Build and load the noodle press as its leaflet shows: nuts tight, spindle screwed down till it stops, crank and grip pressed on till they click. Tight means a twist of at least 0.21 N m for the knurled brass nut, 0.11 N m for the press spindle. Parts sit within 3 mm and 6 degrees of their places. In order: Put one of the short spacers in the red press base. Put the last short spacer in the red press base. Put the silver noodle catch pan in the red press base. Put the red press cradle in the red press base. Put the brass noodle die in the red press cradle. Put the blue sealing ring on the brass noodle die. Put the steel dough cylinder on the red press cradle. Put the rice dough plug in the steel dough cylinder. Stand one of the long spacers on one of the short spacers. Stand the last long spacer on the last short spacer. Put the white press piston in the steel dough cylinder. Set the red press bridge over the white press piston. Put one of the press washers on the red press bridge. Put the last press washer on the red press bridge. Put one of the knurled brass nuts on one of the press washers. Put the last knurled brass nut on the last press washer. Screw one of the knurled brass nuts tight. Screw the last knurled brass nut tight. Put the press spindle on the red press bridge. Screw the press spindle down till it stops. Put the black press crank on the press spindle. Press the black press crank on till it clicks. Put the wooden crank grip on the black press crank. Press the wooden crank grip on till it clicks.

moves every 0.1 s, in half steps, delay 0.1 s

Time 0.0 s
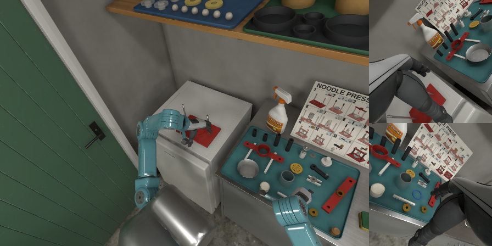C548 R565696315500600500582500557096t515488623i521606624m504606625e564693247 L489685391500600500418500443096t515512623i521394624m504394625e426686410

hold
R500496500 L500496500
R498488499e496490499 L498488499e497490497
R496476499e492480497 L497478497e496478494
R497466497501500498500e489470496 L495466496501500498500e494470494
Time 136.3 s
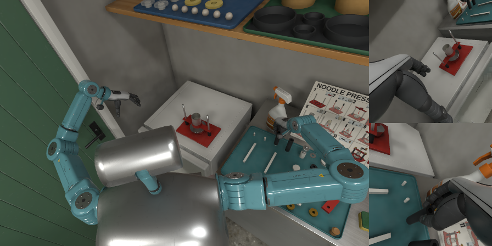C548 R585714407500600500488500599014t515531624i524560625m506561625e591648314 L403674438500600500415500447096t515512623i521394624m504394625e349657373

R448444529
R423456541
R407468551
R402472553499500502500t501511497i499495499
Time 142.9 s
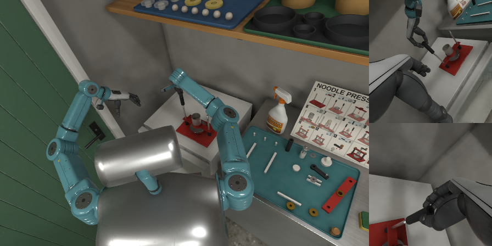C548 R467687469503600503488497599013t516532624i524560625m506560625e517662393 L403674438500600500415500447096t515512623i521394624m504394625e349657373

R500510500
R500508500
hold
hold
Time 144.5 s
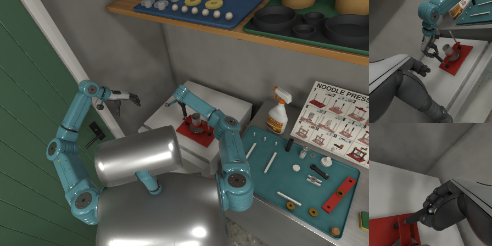C548 R467714469503600503488497599013t516532624i524560625m506560625e518677391 L403674438500600500415500447096t515512623i521394624m504394625e349657373

R500528500497500501500
R500518500
R500512500500500500500
R500506500
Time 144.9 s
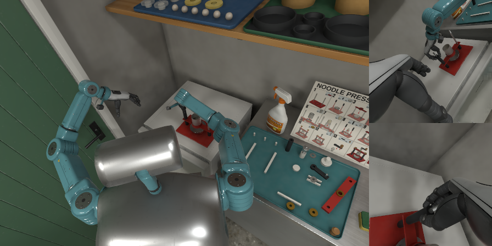C548 R467718469502600502488498599013t516532624i524560625m506560625e518679390 L403674438500600500415500447096t515512623i521394624m504394625e349657373

hold
hold
R500500500t500506498i500497499m500496498
Rt500501500i500499500m500499500
Rt500499500i500501500m500501500
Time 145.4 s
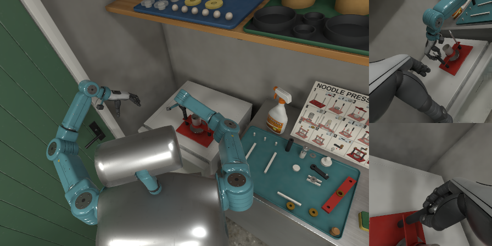C548 R467718469503600503488498599014t516531624i524560625m506560625e518679390 L403674438500600500415500447096t515512623i521394624m504394625e349657373

Rt500499500i500502500m500502500
Rt500498500i500503500m500503500
Rt500498500i500503500m500503500
Rt500492500i500509500m500510500
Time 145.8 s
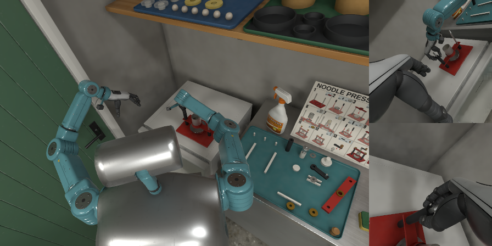C548 R467718469503600503488498599019t516529624i524563625m506563626e518679390 L403674438500600500415500447096t515512623i521394624m504394625e349657373

Rt500492500i500509500m500510500
hold
hold
hold
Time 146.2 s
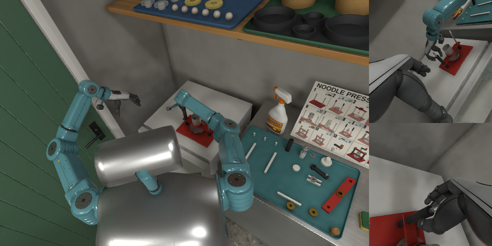C548 R467718469503600503488498599037t515521624i524572625m506573626e518679390 L403674438500600500415500447096t515512623i521394624m504394625e349657373

Ri499501500
R500496500
R500488500e503488503
R500474500
R500458500
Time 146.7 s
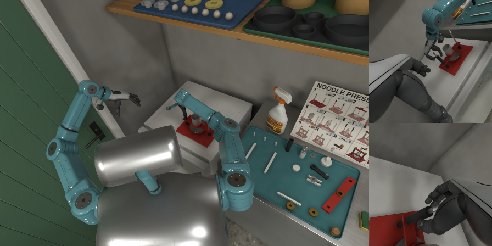C548 R467716470503600503488498599038t515521624i523573625m506574626e519677391 L403674438500600500415500447096t515512623i521394624m504394625e349657373

R503442497
R510424495
R531430483
R564452467
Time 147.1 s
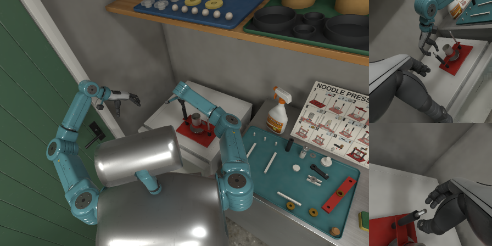C548 R470702468503600503488497599038t515521624i523573625m506574626e522671392 L402674438500600500415500447096t515512623i521394624m504394625e349657373

R589478454
R600494449497500501500e609514472
R600500448
R601502446
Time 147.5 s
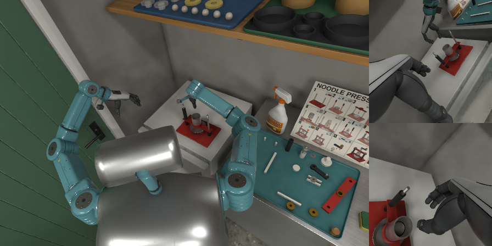C548 R489699458502600503488497599038t515521624i523573625m506574626e543674386 L403674438500600500415500447096t515512623i521394624m504394625e349658373

R601502446
R600502448
R600502448497500501500
R600500448
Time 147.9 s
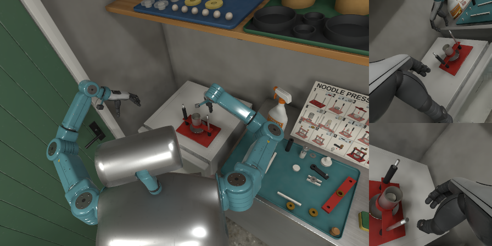C548 R510699447502600503488497599038t515521624i523573625m506574626e563676374 L403674438500600500415500447096t515512623i521394624m504394625e349658373

R600500448e580486426
R600500448
R600500448497500501500
R600500448
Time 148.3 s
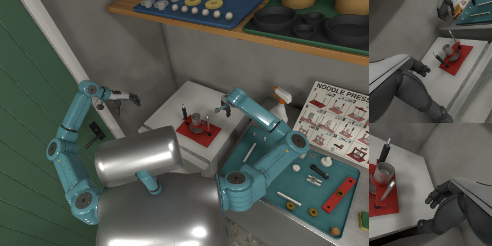C548 R531699436501600502488498599038t515521624i523573625m506574626e579673357 L403674438500600500415500447096t515512623i521394624m504394625e349658373

R600500448
R600500448498500499500
R598500449
R598498449497500501500
